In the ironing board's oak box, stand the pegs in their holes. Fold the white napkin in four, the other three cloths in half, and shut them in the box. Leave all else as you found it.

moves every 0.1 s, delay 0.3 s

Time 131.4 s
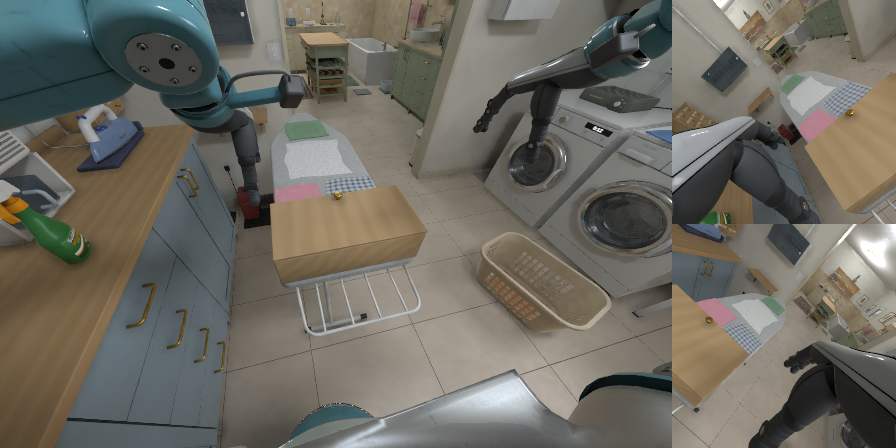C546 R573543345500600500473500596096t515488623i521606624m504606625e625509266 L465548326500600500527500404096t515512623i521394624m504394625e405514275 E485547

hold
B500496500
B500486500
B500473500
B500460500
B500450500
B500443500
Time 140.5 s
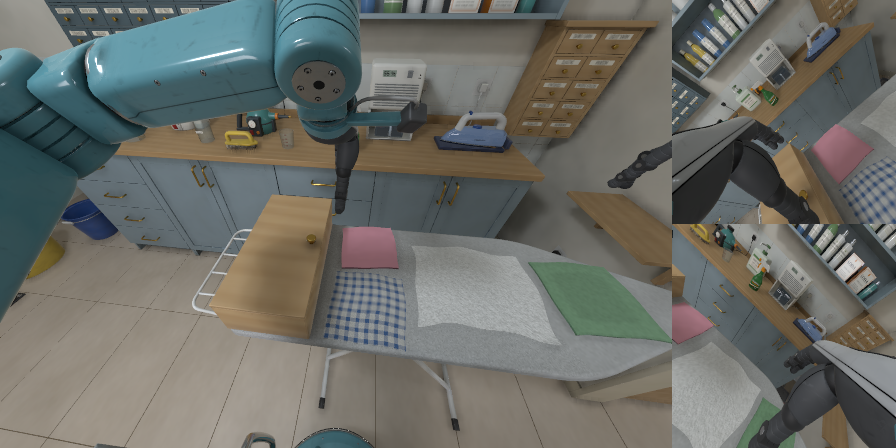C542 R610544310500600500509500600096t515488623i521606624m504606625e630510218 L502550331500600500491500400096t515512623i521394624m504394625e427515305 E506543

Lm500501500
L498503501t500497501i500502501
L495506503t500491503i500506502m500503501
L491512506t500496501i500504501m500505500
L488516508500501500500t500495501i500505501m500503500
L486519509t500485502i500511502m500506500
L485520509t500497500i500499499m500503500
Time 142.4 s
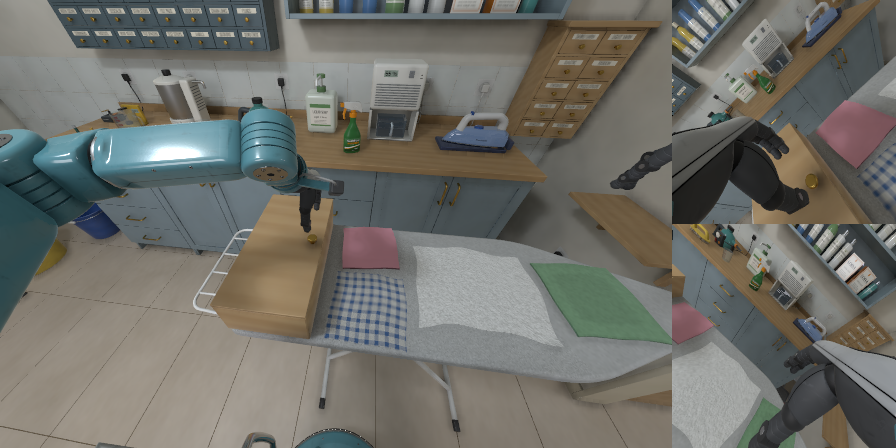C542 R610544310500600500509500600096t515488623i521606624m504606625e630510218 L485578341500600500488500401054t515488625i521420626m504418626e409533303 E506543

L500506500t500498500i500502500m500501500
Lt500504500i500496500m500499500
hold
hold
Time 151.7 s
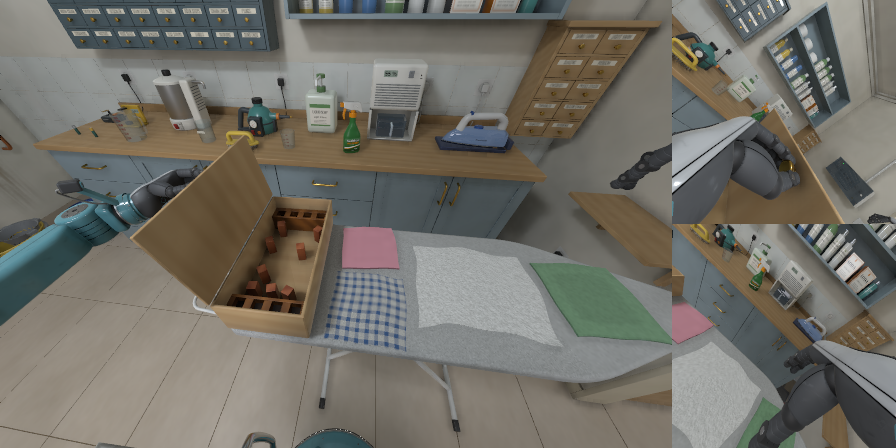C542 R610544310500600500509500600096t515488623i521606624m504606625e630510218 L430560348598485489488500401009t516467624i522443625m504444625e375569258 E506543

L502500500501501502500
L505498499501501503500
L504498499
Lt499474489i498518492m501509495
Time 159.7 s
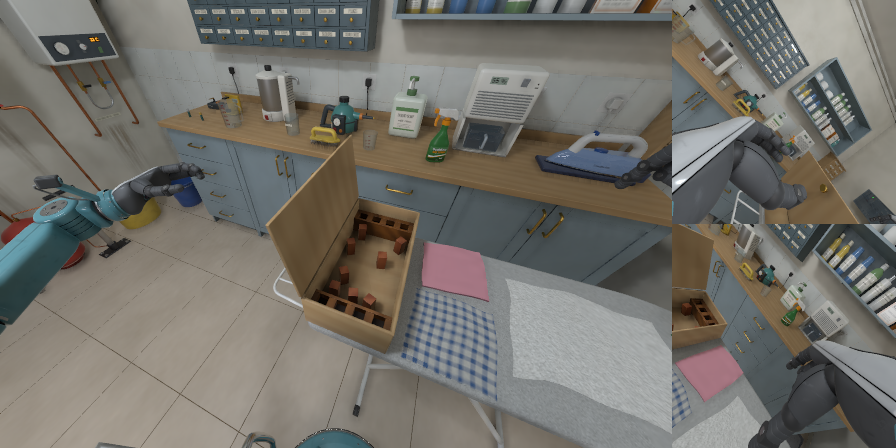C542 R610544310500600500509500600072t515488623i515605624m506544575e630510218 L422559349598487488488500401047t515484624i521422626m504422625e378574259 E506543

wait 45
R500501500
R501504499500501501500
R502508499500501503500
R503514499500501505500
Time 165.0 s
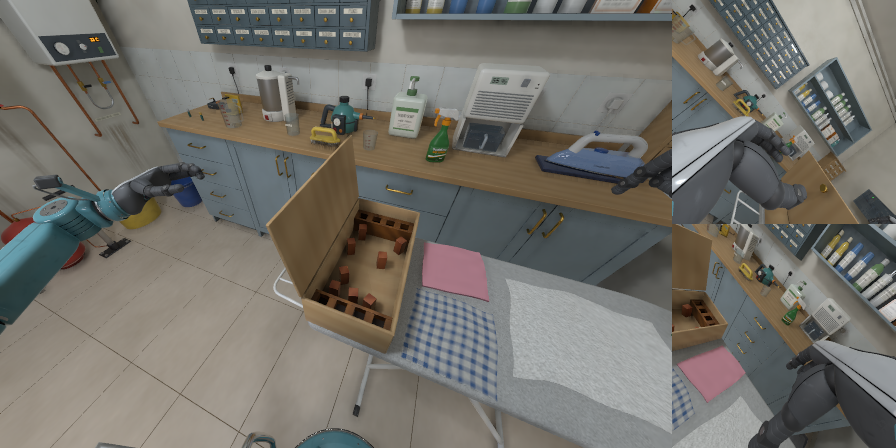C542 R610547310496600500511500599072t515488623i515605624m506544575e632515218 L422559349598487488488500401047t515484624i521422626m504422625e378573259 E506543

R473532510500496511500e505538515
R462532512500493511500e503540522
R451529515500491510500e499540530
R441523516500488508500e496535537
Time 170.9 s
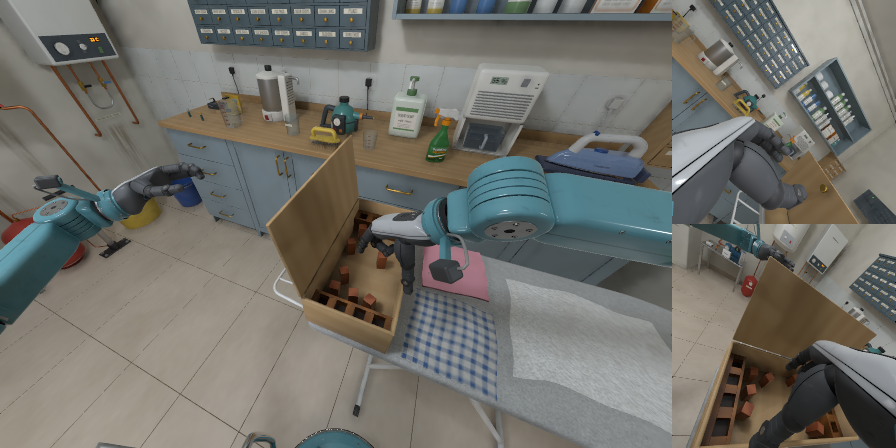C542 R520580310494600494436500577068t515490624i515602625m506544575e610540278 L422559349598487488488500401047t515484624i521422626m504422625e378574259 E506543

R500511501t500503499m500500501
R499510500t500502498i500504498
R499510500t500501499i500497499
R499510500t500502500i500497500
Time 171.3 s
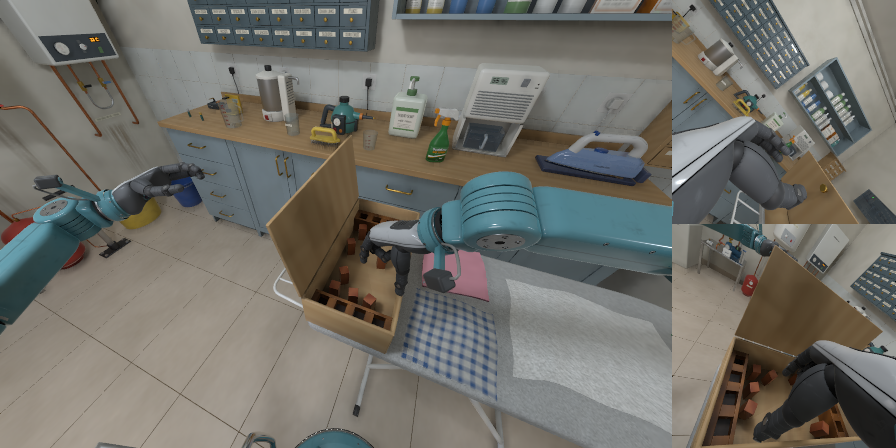C542 R520585311494600494436501577049t515502626i515589627m506544573e610543278 L422559349598487488488500401047t515484624i521422626m504422625e378574259 E506543

R500511501t500504500i500494500
R499511501i500495500
R499510500t500509500i500494500
R499510500t500510500i500495500
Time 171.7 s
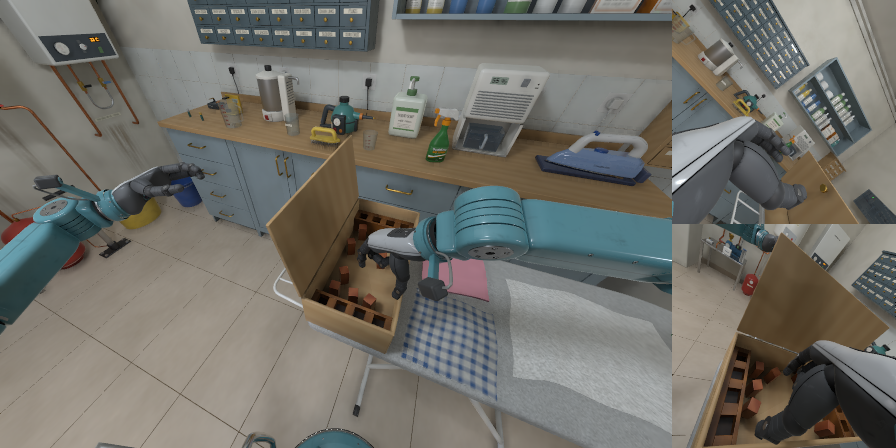C542 R520589311494600494436500577049t515503625i515591625m506544574e610546278 L422559349598487488488500401047t515484624i521422626m504422625e378574259 E506543

R499511500501499501500t500510500i500493500
R499511500t500504500i500493500
R500510500500500500500t500506499i500490499m500500498
R500510500t500499500i500498500m501500500
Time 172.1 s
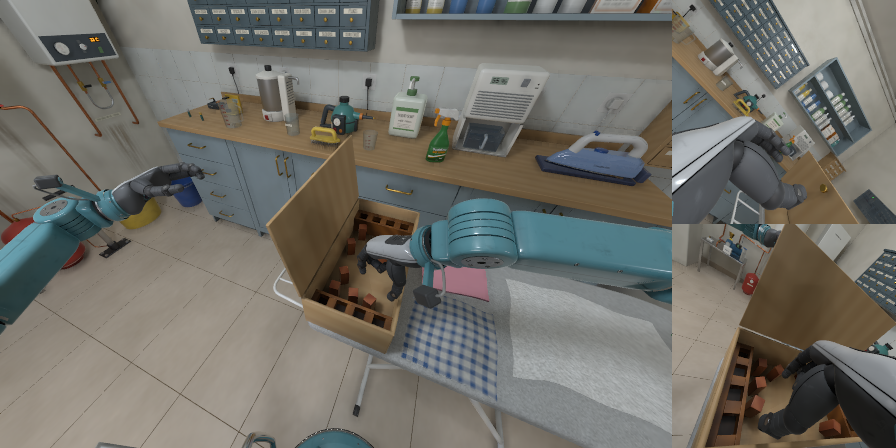C542 R519594311493600494436500577035t515513625i515583626m506544574e610549278 L422559349598487488488500401047t515484624i521422626m504422625e378573259 E506543

R499509501t500504500i500496500m500500501
R499507501t500503500i500496500m500500501
R499505500t500504500
Rt500505500i500496500
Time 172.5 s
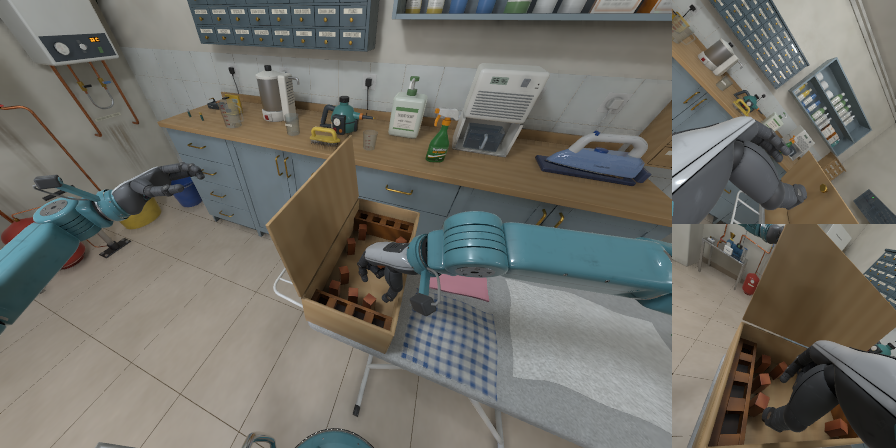C542 R519599311493600494436500577027t515517624i515575625m507544574e609552277 L422559349598487488488500401047t515484624i521422626m504422625e378574259 E506543

Rt500503500
Rt500514497i501486497m500500498
Rt500502500i500498500m500500499
Rt501512497i501489497m500500498
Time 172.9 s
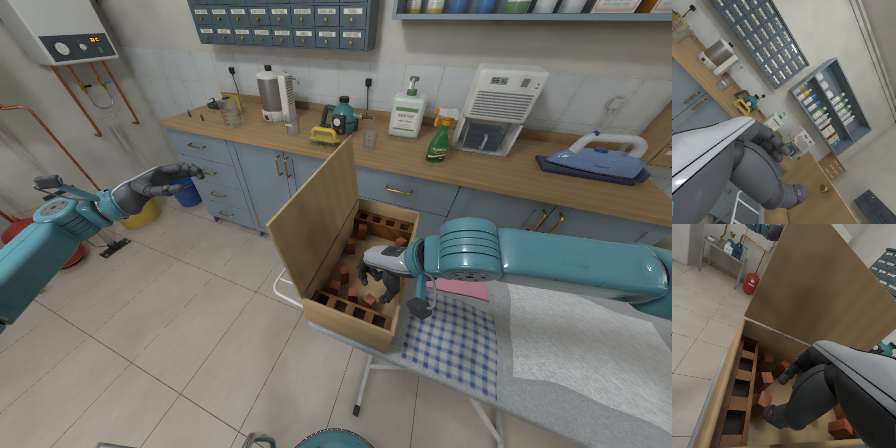C542 R519600311493600494436500577020t516522625i516571625m506544574e609552277 L422559349598487488488500401047t515484624i521422626m504422625e378574259 E506543

R500502500t500495501i499506501m500500501
R500504500t499496501i499505501
R500507501e500500500
R499509501t500499501
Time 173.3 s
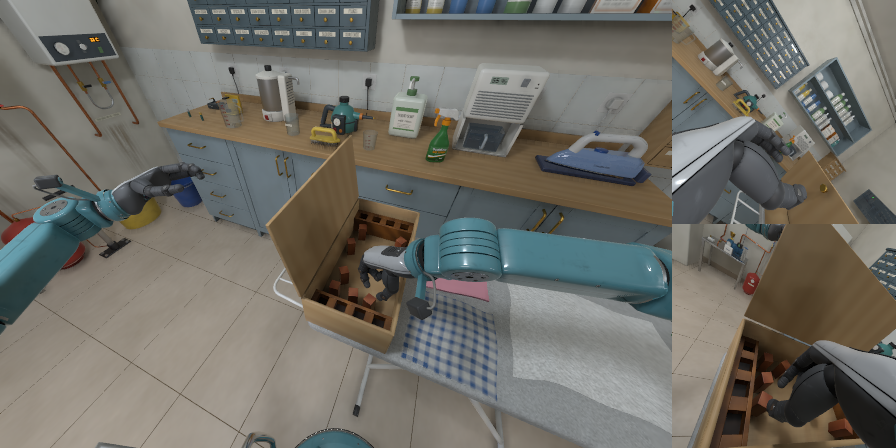C542 R519600311493600494436500577009t516529623i516564624m506544573e609552277 L422559349598487488488500401047t515484624i521422626m504422625e378574259 E506543

R498511501t500500501i500500501
R498512501t500501500i500499500
R499512501i500499500
R500512500
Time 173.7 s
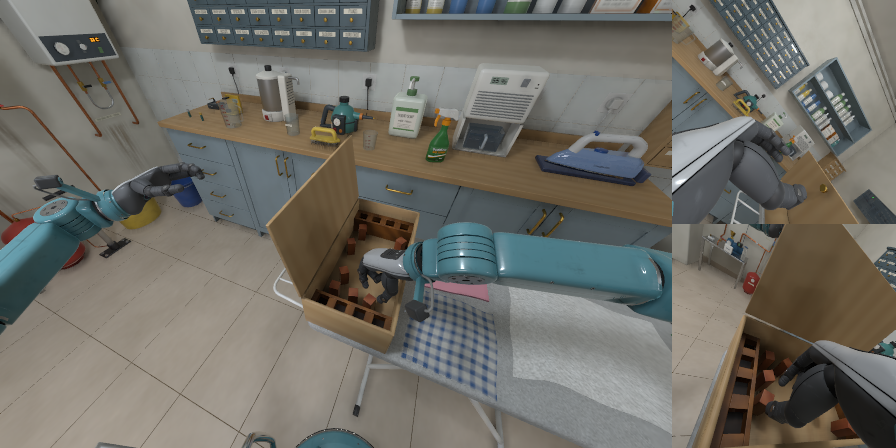C542 R518604311493600494436500577015t515526625i515568625m506544574e608554278 L422559349598487488488500401047t515484624i521422626m504422625e378574259 E506543

R500512500t500499500
R500511500
R500509500
R500505500
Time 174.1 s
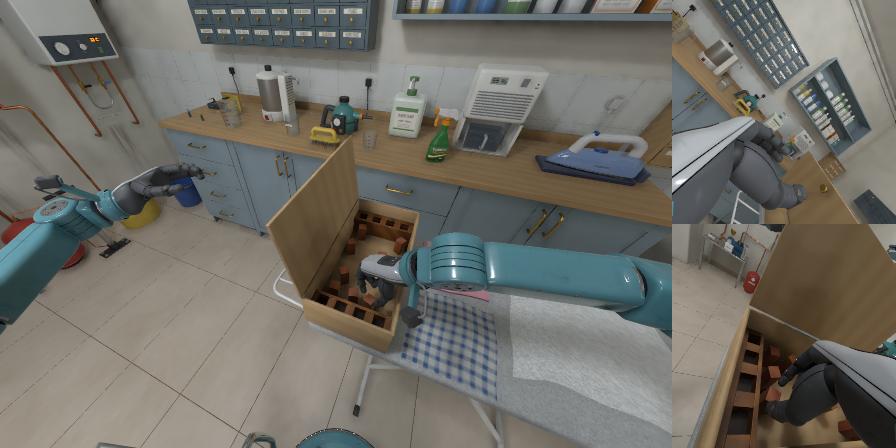C542 R518608312493600494436500577014t515527625i515568625m506544574e608556277 L422559349598487488488500401047t515484624i521422626m504422625e378574259 E506543

R500502500
R500501500
hold
hold
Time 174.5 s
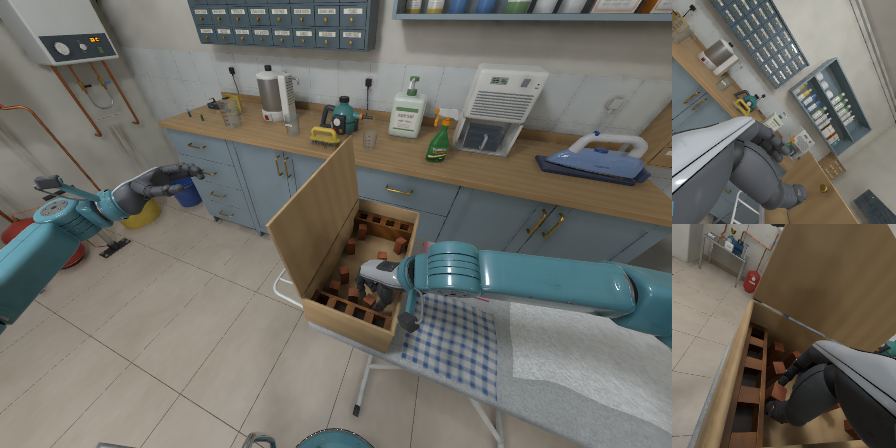C542 R518612312493600494436500577015t515526625i515568625m506544574e608558277 L422559349598487488488500401047t515484624i521422626m504422625e378574259 E506543

Rt500504500i500497500
Rt500506500i500495500
Ri500495500
Rt500505500i500495500
Rt500503499i500497499
Rt501507498i501493498m500500498
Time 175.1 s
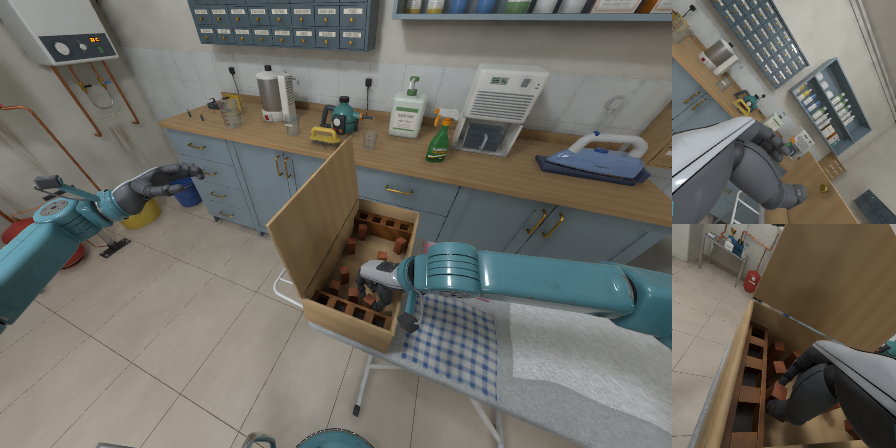C542 R518612312493600494436500577010t515529625i515565626m506544574e608558277 L422559349598487488488500401047t515484624i521422626m504422625e378574259 E506543

Rt501511496i502489496m500500497
Rm500500497
Rt501511497i502489497m500500497
Rm500500497
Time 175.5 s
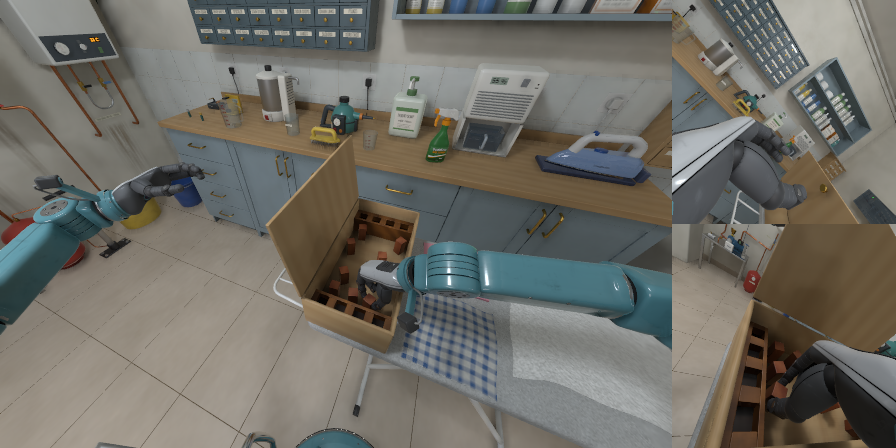C542 R518612312493600494436500577008t515530625i515564626m506544574e608558277 L422559349598487488488500401047t515484624i521422626m504422625e378574259 E506543

Rm500500497
Ri501489497m500500497
hold
Rm500500497
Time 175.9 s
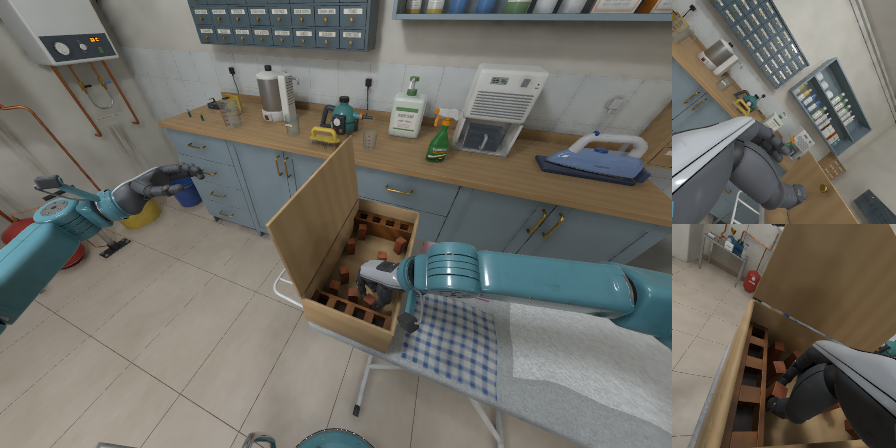C542 R518612312493600494436500577007t515531624i516563625m506544569e608558277 L422559349598487488488500401047t515484624i521422626m504422625e378574259 E506543

R500497500
R500494500m500500497
R500488500
R500484500
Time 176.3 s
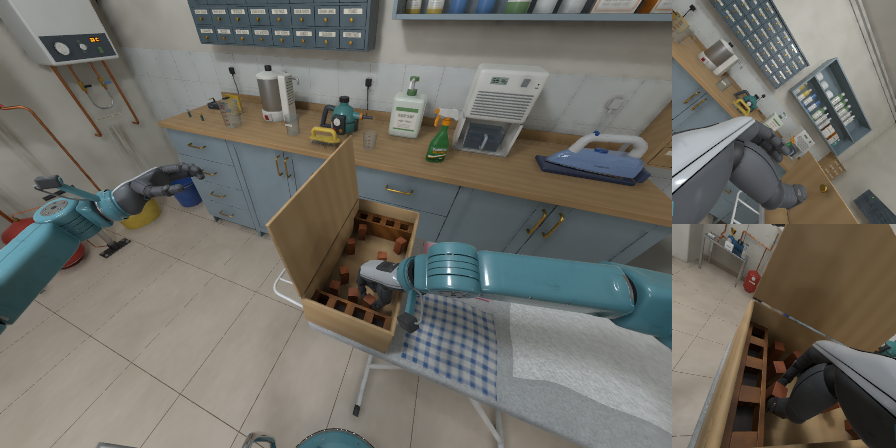C542 R518612312493600494436500577007t515531624i516563625m507544566e608558277 L422559349598487488488500401047t515484624i521422626m504422625e378574259 E506543

R500481500m500501499
R500480500
R500480500
R500481500
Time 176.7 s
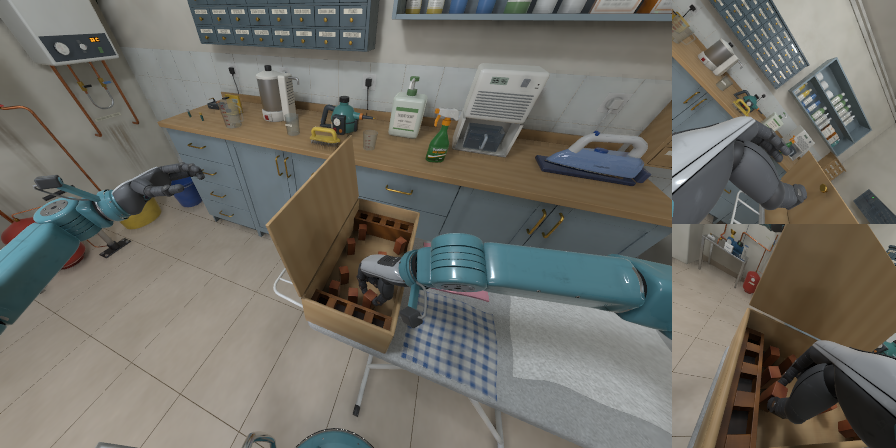C542 R518606312493600494436500577008t515531624i515563625m507544563e608555277 L422559349598487488488500401047t515484624i521422626m504422625e378574259 E506543

R499483498500498500500e501487503
R497486496500495500500
R494491493500490500500
R491495489500487500500
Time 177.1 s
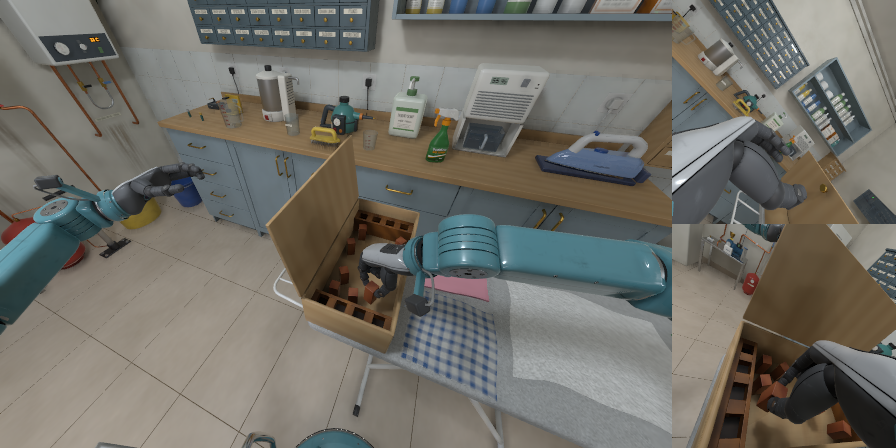C542 R518597311493600494435500576008t515531624i515563625m507545563e609550278 L422559349598487488488500401047t515484624i521422626m504422625e378574259 E506543

R490499487500485500500
R489500487500484501500
R490502489500486501500
R492504490500489500500
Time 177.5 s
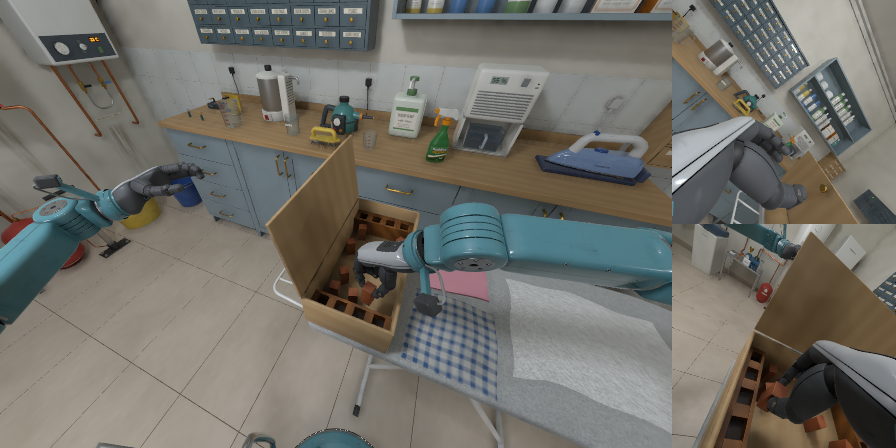C542 R515595307494600494423500564008t515531624i515563625m507545563e608548280 L422559349598487488488500401047t515484624i521422626m504422625e378573259 E506543

R495505493500492500500
R498504497
hold
R500501500
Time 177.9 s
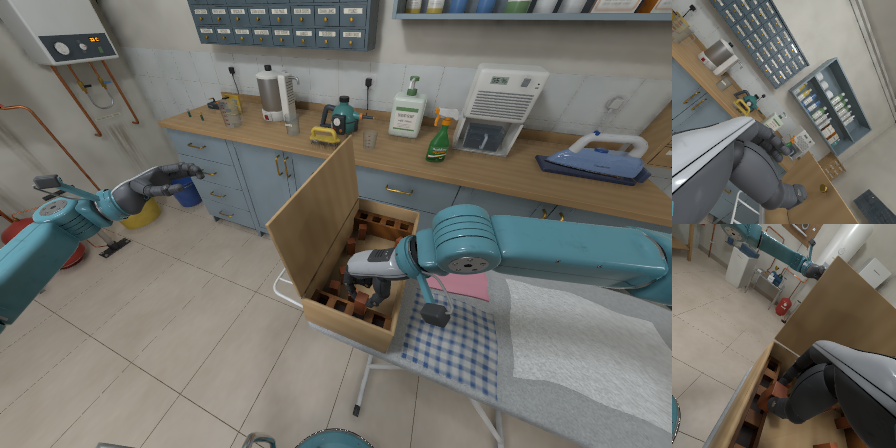C542 R511596303495600493413499550008t515531624i515563625m507545563e606549281 L422559349598487488488500401047t515484624i521422626m504422625e378573259 E506543

hold
hold
R500502500501497501500
R501503500501495502500
R501504501501496501500
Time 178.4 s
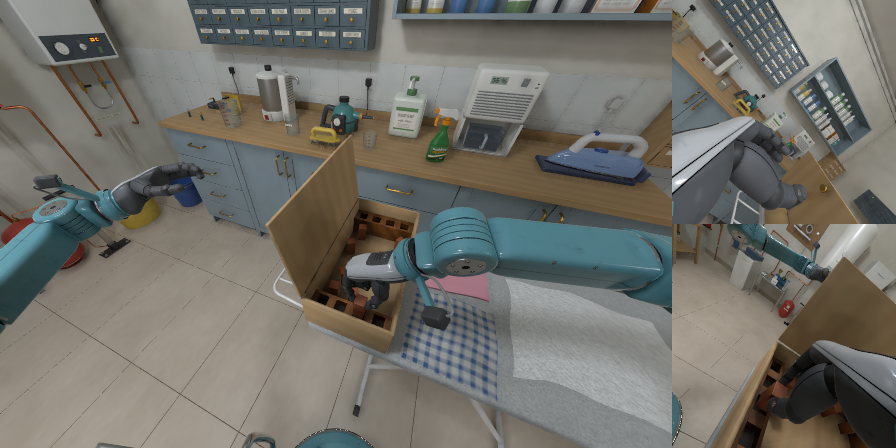C542 R511597303495600493413499549008t515531624i515563625m507545563e606549280 L422559349598487488488500401047t515484624i521422626m504422625e378573259 E506543

R500504501
R499505500
R500505500
R501505500
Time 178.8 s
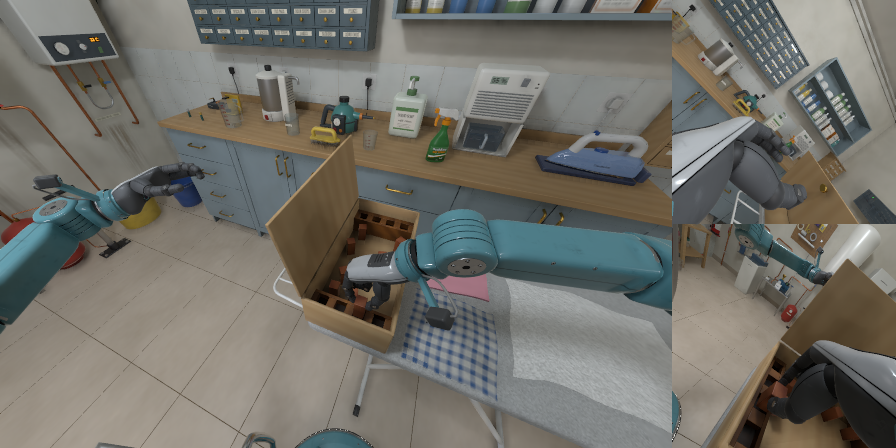C542 R511598303494600494410497544008t515531624i515563625m507545563e607550280 L422559349598487488488500401047t515484624i521422626m504422625e378573259 E506543

R500505500
R500505500
R500505500
R500505500
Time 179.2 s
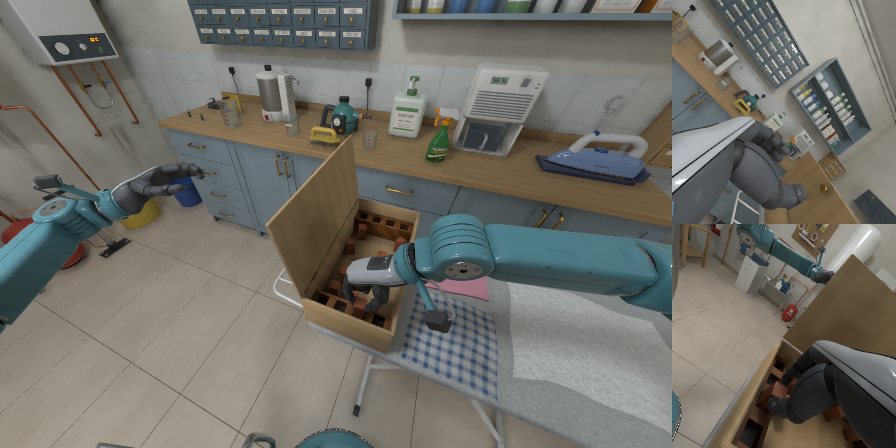C542 R511600303494600494410497544008t515531624i515563625m507545563e607551280 L422559349598487488488500401047t515484624i521422626m504422625e378573259 E506543

R500504500
R500502500
hold
hold
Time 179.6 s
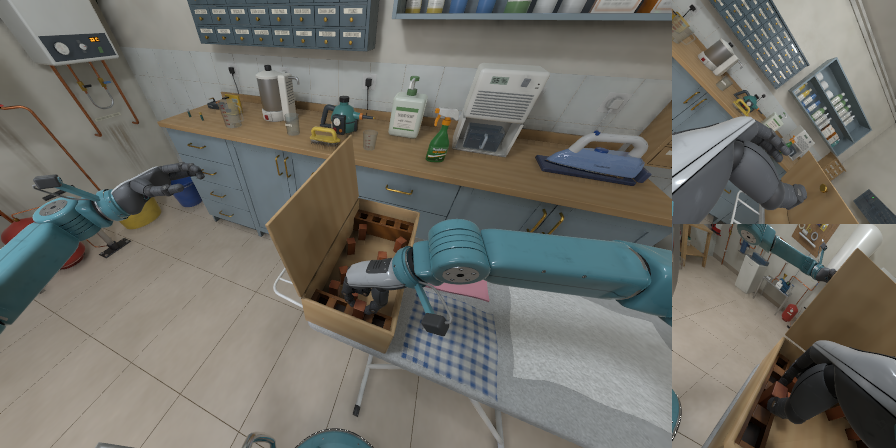C542 R511602303494600494410497544008t515531624i515563625m507545563e607553279 L422559349598487488488500401047t515484624i521422626m504422625e378573259 E506543

Rt500505499i501494499
Rt499500500i500499500
Rt500499500i500501500
Rt500499500i500502500
Rt500498500i500502500
Rt500497500i500503500
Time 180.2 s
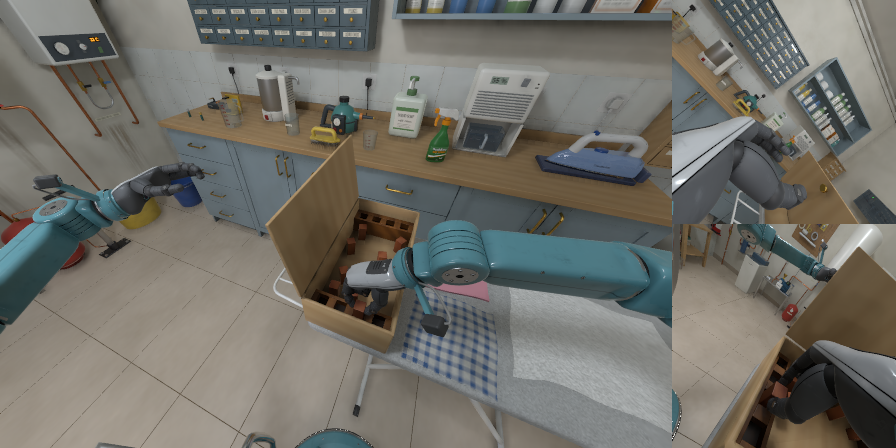C542 R511603303494600494410497544010t515530625i515564626m507545563e607553279 L422559349598487488488500401047t515484624i521422626m504422625e378573259 E506543

hold
Rm500499505
Rm500498507
Rm500498508
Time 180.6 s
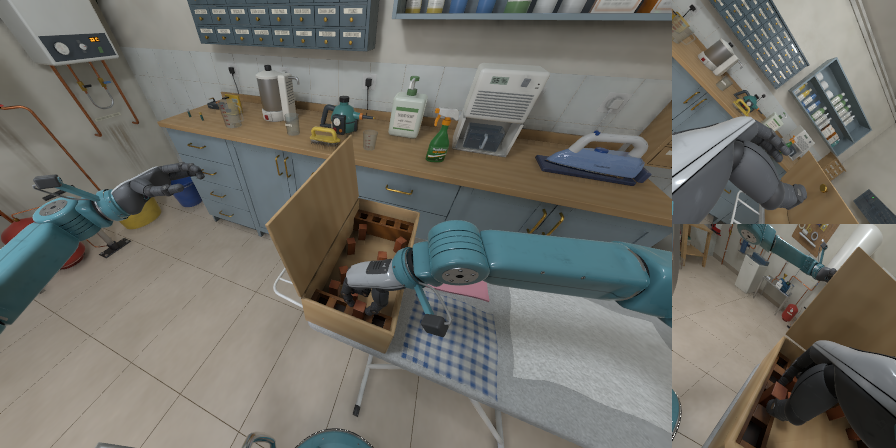C542 R511603303494600494410497544014t515527625i515567626m507545563e607553279 L422559349598487488488500401047t515484624i521422626m504422625e378573259 E506543

Rm500500505
Rm500501504
Rm500500502
Rm499500502
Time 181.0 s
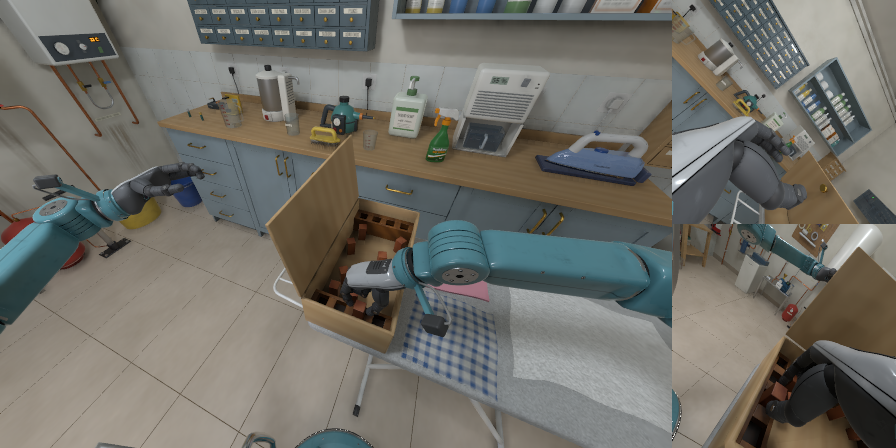C542 R511603303494600494410497544014t515526625i515568626m507543570e607553279 L422559349598487488488500401047t515484624i521422626m504422625e378573259 E506543

hold
R500498500
R500495500
R500491501501499500500
R499487503502497499500
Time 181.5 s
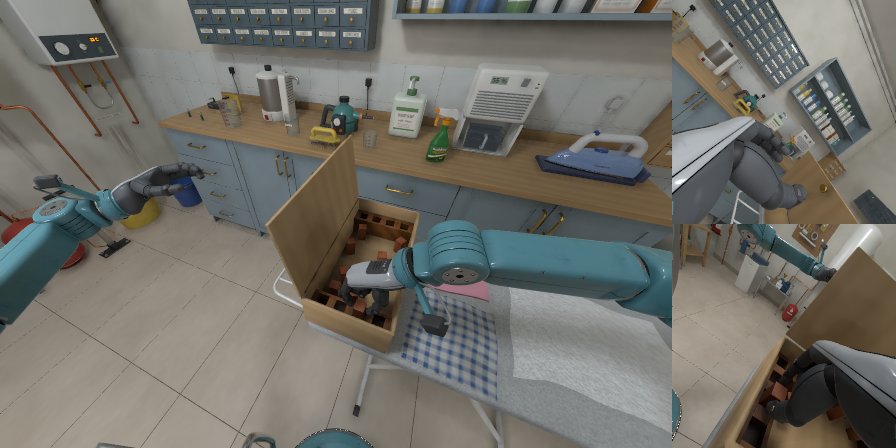C542 R511602303494600494410497544014t515526625i516568626m506543574e607553279 L422559349598487488488500401047t515484624i521422626m504422625e378573259 E506543

R499487506503495499500
R498493509505492498500e495489506
R497498512507490497500
R497501513508488497500
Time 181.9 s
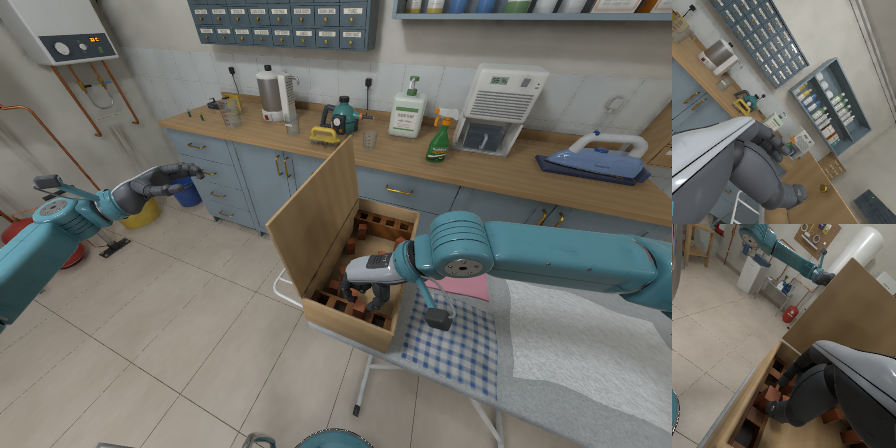C542 R511598304495600496409497541014t515526625i516568626m506543574e606550280 L422559349598487488488500401047t515484624i521422626m504422625e378573259 E506543

R497502513508488497500
R497504513508488497500
R497506513507489497500
R498508511506490497500
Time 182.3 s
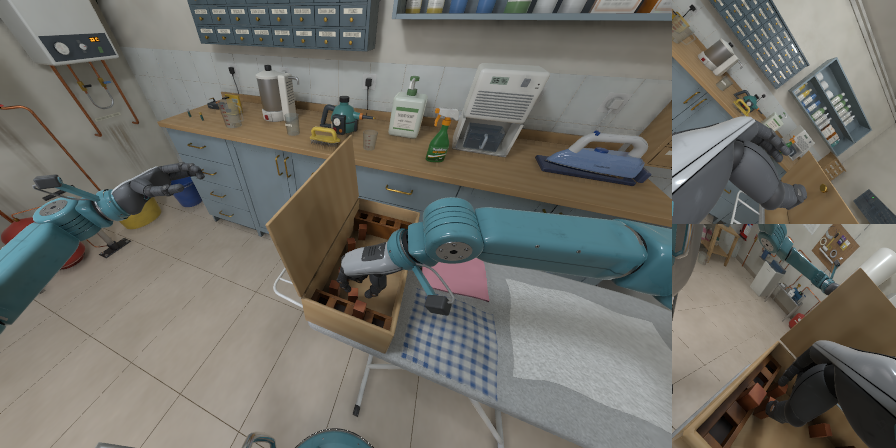C542 R510598310499600507403497525014t515526625i516568626m506543574e604547283 L422559349598487488488500401047t515484624i521422626m504422625e378573259 E506543

R499513508505493498500
R499518504503496499500
R500519502502498500500
R500514500501499500500
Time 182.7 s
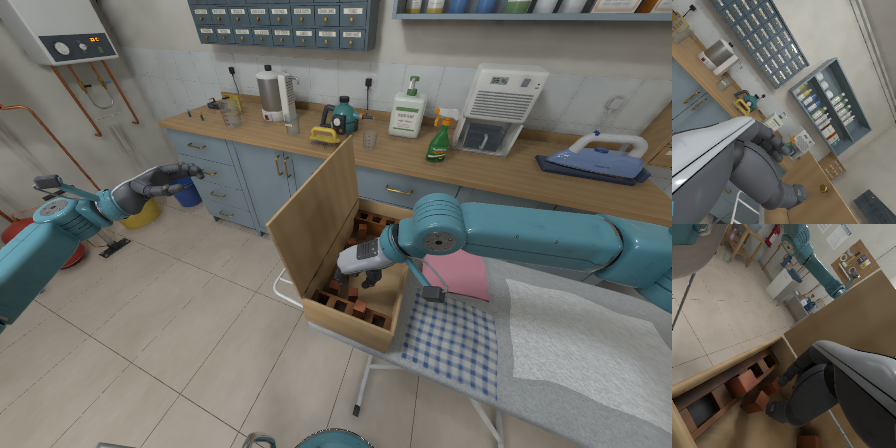C542 R509601315501599516401499511014t515526625i516568626m506543574e601548285 L422559349598487488488500401047t515484624i521422626m504422625e378573259 E506543

R500509500
hold
hold
hold
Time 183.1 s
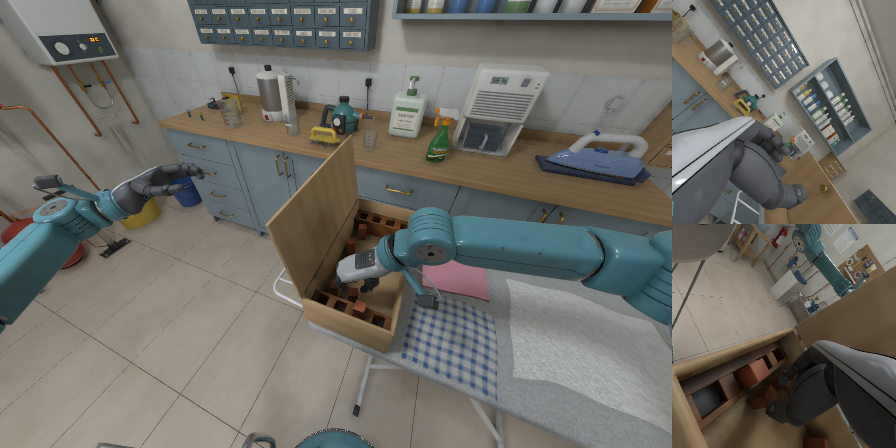C542 R509607315501598517400500509014t515526625i516568626m506543574e600552284 L422559349598487488488500401047t515484624i521422626m504422625e378573259 E506543

R500501500
R500502500
R500504500
R500506500
R500507500
